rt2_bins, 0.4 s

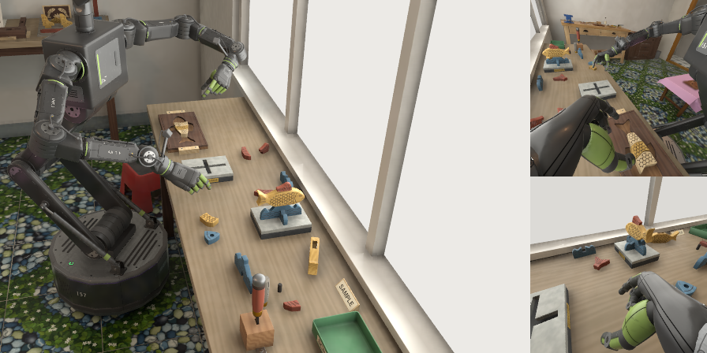R 524 -231 71, 12 59 -80, 98 -18 2, 48, tips 15 3 124, 15 90 125, 6 44 74, -10 40 66, -21 39 59. L 367 257 187, -64 -28 -72, -38 92 -2, 43, tips 15 -7 124, 15 -87 125, 6 -43 74, -10 -40 66, -21 -39 59. Base. Camera 1111 -1694 1105, -20 82 -54, 96 26 4

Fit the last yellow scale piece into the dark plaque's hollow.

0 169 56 125 129 128 106 127 128 128 128 128 128 128 128 128 128 128 128 128 128 128 128 128 128 128 128 128 128 141 128 128 128 128 128 128 128 128 128 128 128 128 128 128 128 128 128 128
